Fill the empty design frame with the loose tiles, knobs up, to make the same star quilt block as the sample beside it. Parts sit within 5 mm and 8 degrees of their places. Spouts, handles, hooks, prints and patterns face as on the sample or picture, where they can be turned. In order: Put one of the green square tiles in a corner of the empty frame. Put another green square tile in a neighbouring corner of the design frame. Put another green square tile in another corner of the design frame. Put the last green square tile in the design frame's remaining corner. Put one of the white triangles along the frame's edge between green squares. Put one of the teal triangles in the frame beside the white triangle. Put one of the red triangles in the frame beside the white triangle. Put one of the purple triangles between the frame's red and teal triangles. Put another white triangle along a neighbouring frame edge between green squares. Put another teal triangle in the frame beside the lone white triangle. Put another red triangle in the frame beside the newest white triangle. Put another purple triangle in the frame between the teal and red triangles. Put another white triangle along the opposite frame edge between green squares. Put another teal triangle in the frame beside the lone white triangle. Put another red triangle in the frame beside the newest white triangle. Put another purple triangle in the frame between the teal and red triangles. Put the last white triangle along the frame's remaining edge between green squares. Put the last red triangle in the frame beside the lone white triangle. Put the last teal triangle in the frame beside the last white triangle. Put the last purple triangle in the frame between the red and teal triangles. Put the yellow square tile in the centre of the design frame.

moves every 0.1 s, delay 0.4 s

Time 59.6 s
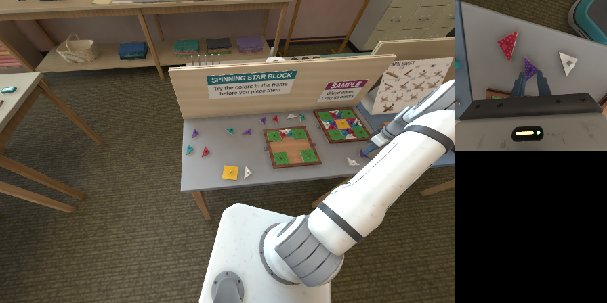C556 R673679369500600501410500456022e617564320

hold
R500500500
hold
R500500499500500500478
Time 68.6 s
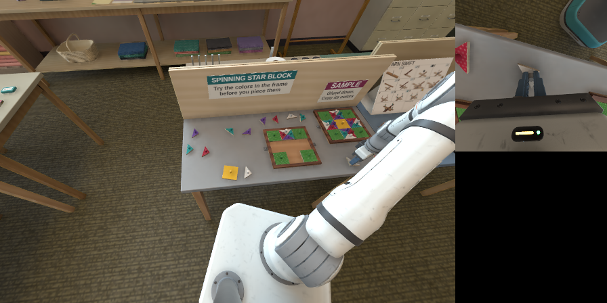C556 R655684357500600501411500455009e611554316

R483467510500508500500
R468472518499515500500
R456482524499519500500
R452491526500520500500
R451497527500520501500
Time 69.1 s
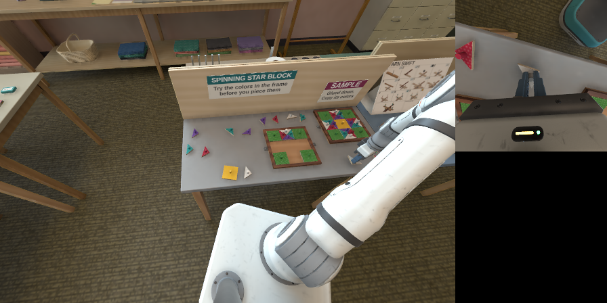C556 R654676358500600501409500457009e606548315

R451500528500520501500
R451501528500520501500
R451503527500519500500
R456508524501518500500
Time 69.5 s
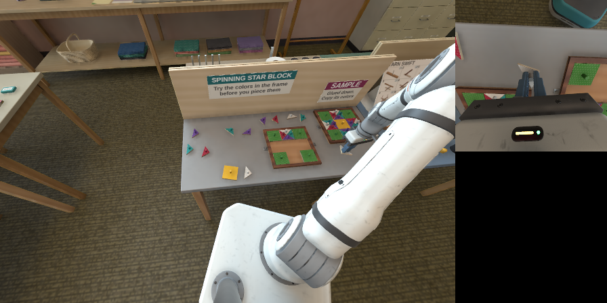C556 R636669368500600500401500483009e594543319

R463514520501516501500
R478518512500510501500
R491520505
R498514501
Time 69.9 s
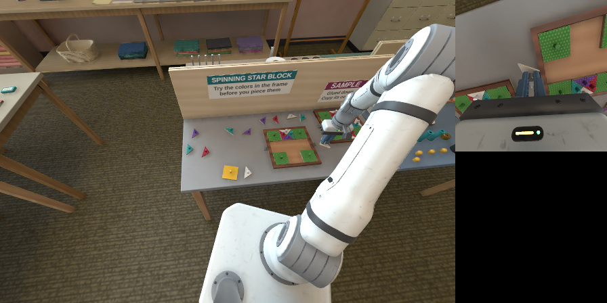C556 R615670379500600500401500512009e584543326

hold
hold
hold
R500505500
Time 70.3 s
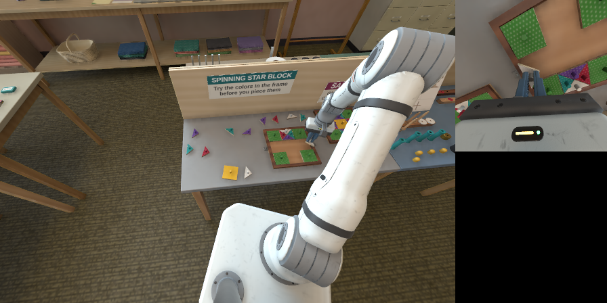C556 R607678384499600500403499524009e583547331

R500509499
R501509500
R503507500
hold
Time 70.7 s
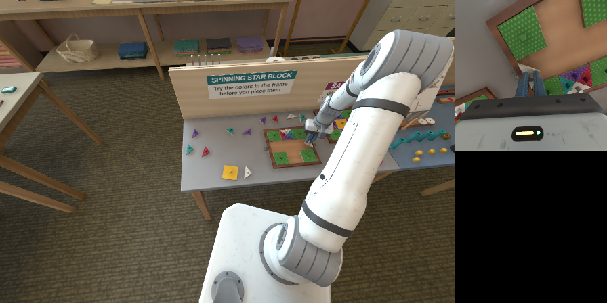C556 R607679384499600500403499523009e583547331

hold
hold
R500500500500500500513
hold
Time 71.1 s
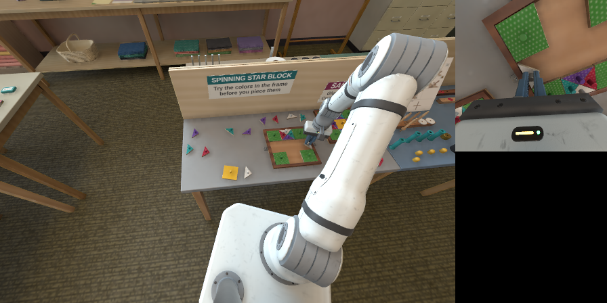C556 R607682384499600500403499523009e584549332

hold
hold
hold
hold
R500492500
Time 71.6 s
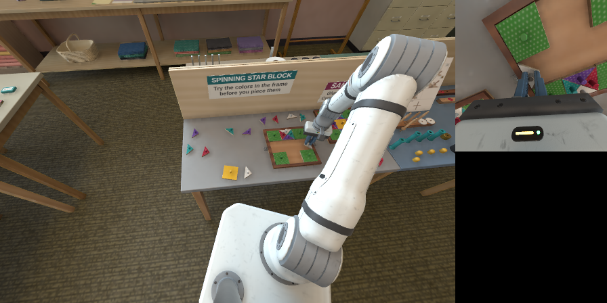C556 R607682384499600500403499524021e584549332

R500479500
R490471502500502500500
R472472506500505500500
R456480510500506500500
R449489512500506500500
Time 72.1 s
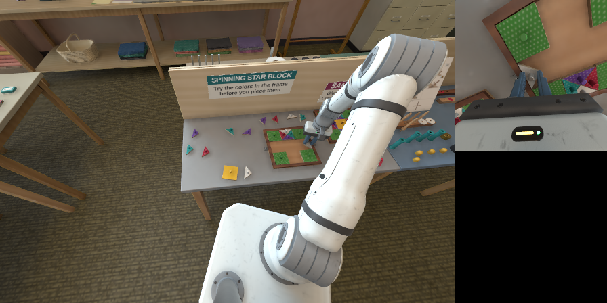C556 R607680384499600500403499524022e583547330

R448495512500507500500
R447499512500507500500
R446500513500507500500
R446500513500507501500
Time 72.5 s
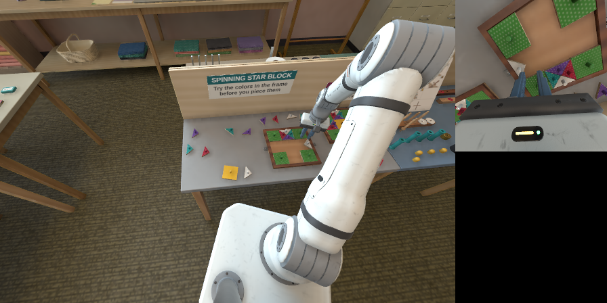C556 R594670387500600500405499530022e573541329

R447500513500507501500
R447500512500507500500
R447500513500506500500
R447500513500506501500
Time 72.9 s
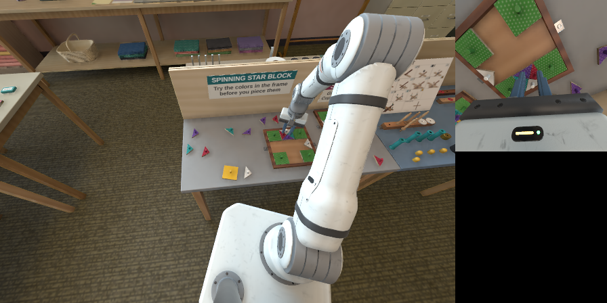C556 R572669392500600500408500540022e561541331

R447500513500507501500
R447499512500507500500
R446500512501507500500
R447502513501507500500
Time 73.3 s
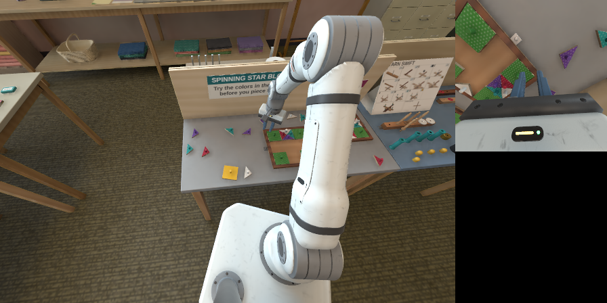C556 R549670397500600500412500548022e549543334

R450505512500506501500
R455509511500506501500
R467514508
R483519504500502500500
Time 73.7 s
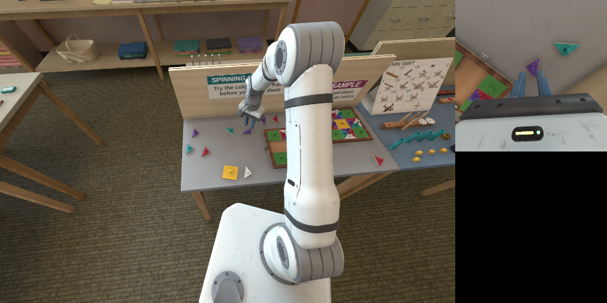C556 R526670402500600500418500557022e537547337

R495517501
R500509500
hold
hold
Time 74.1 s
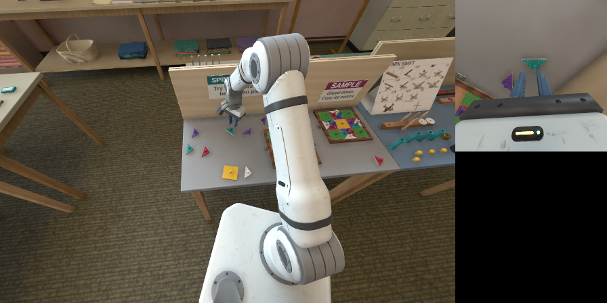C556 R510674406500600500422500563022e529554341

hold
R500507500
R500514500
R500515500
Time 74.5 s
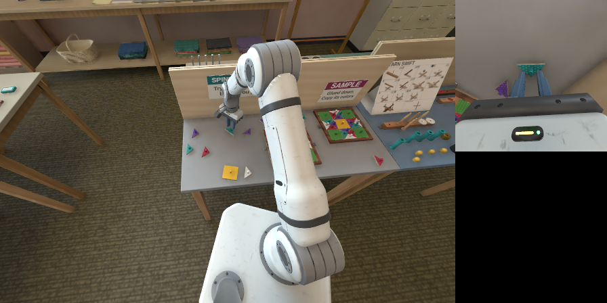C556 R509678406500600500423500563022e529555342

R500511500
hold
hold
hold
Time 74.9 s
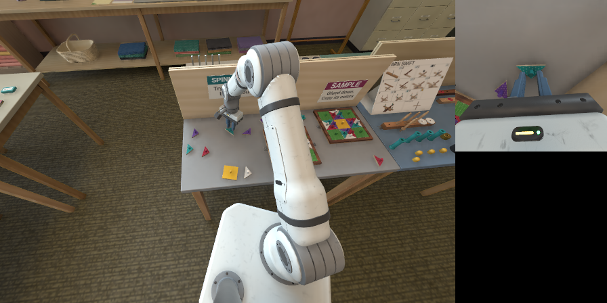C556 R509682406500600500423500563022e528558343

R500500500500500500478
hold
hold
hold
hold
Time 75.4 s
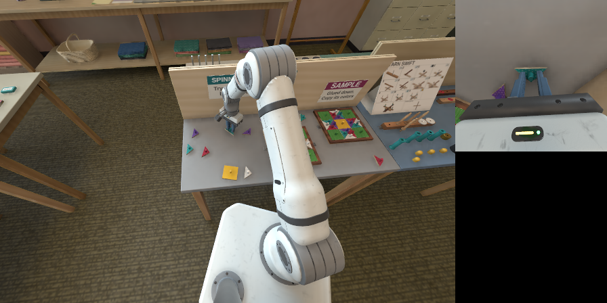C556 R509684406500600500423500563022e528559344

hold
R500493499
R501480499
R509470497501497500500
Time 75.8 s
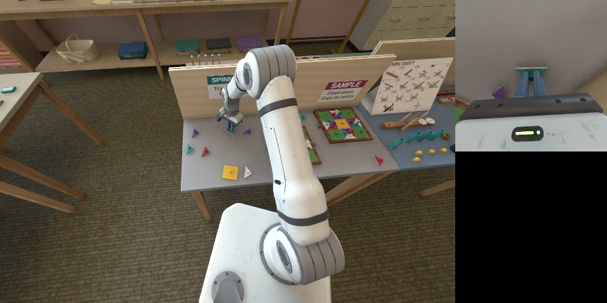C556 R509684407500600500423500563009e528559344

R524468493500492500500
R538475488500489500500
R547485486500487500500
R551493484500487500500
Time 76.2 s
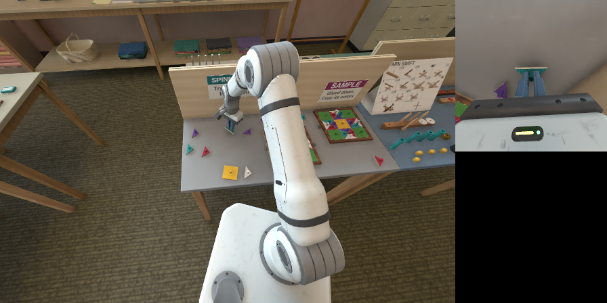C556 R511677406500600500422500562009e530554341

R552498484499487500500
R551500484499487499500
R551500484500486499500
R551499484500486499500
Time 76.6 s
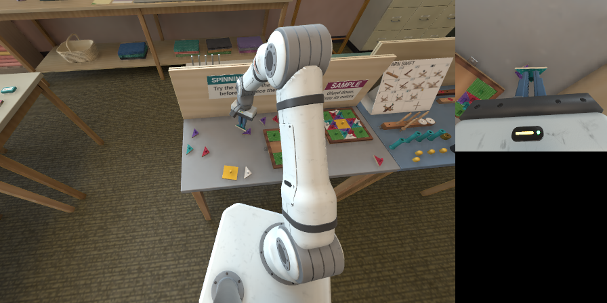C556 R529669401499600501412499547009e540545335

R551500484500487500500
R551500484500487500500
R551500484500487499500
R552500484500487499500
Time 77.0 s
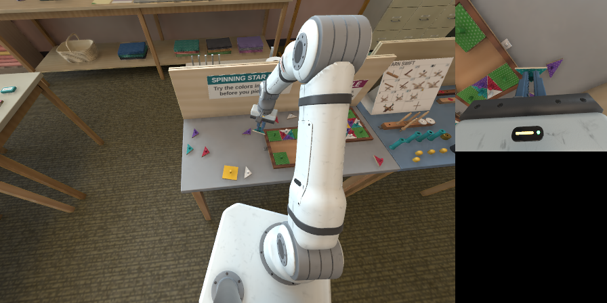C556 R551669394500600500404500529009e551541332

R551500484499487499500
R551500484499487500500
R551501484500487500500
R548506485500487499500
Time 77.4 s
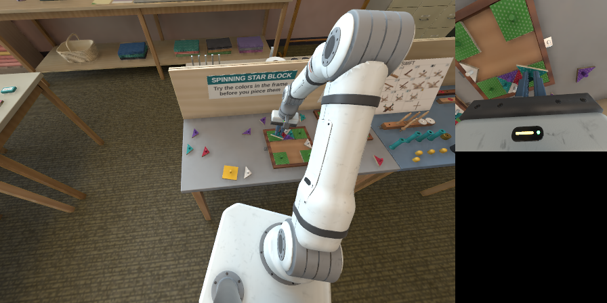C556 R573669387500600501400500510009e563539329

R542511487500488499500
R530516492500491499500
R515520496
R504517498
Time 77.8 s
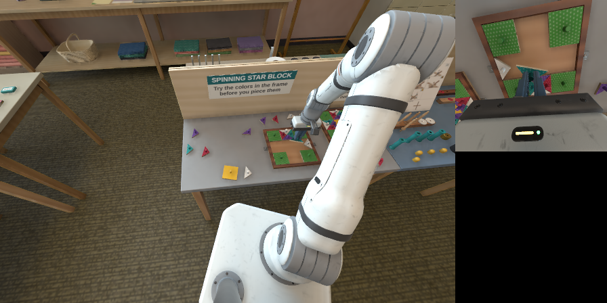C556 R594671381500600500400500491009e574539326

R500509499
hold
hold
hold
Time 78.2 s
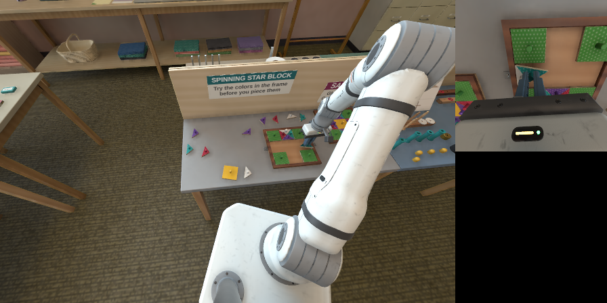C556 R602678378500600500402500483009e580544328

R500500501500494501500
R500500501501488501500
R500500500501486500500
R499500500501487500500
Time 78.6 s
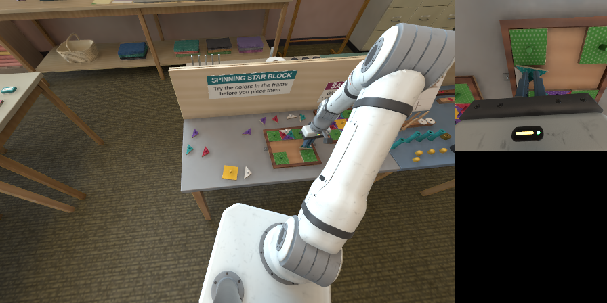C556 R602678378500600500401501483009e580544329

R499499500500492500500
hold
hold
hold
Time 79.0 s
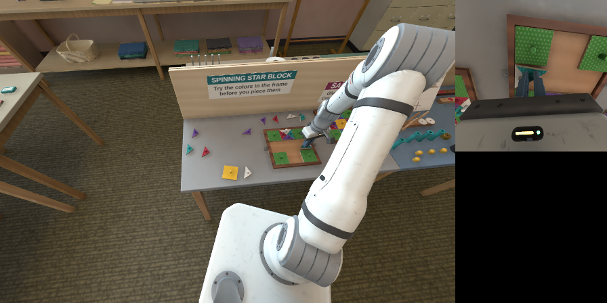C556 R602678379500600501406500465009e581544329

R500505500
R501509500
R502510499
R503507498
hold
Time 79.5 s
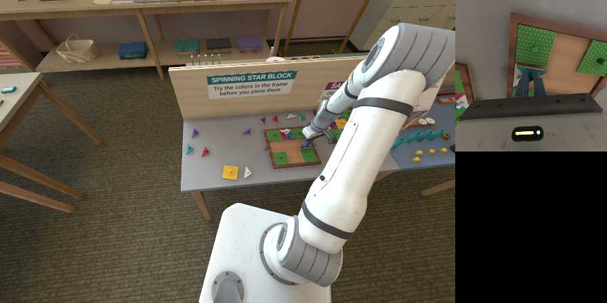C556 R602679379500600501407500463009e581544329

R501501500
hold
hold
R500501500500499501513
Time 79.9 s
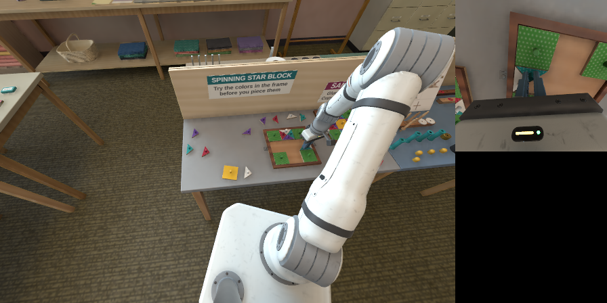C556 R603682378500600501407500463009e582546330

hold
hold
hold
R500497500
R500486500
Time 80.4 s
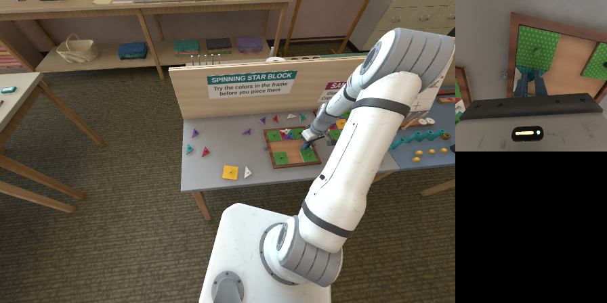C556 R603682378499600501407500462022e582546330

R496474499
R480470498500496500500
R462475498500491500500
R450484498500488500500
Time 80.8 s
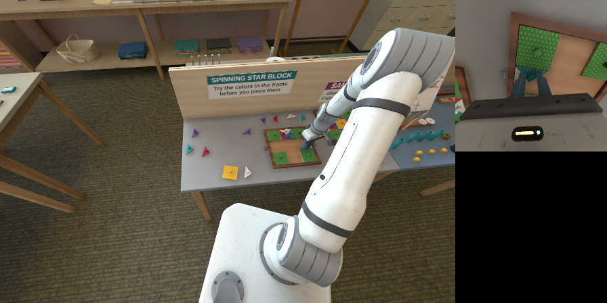C556 R603680378499600501407499462022e582545329

R446493498500488500500
R445498497500488500500
R445499497500489500500
R445500497500489500500
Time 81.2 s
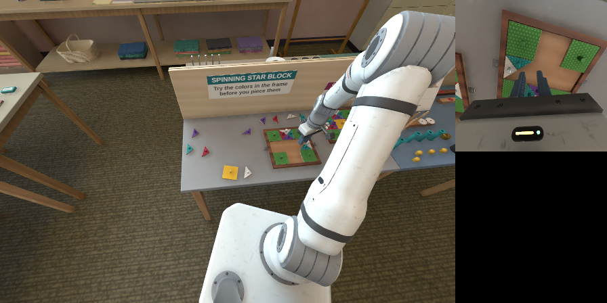C556 R590670378499600501412500453022e572537324

R445500498500488500500
R444500498500488501500
R444500498500488501500
R445500497500488500500
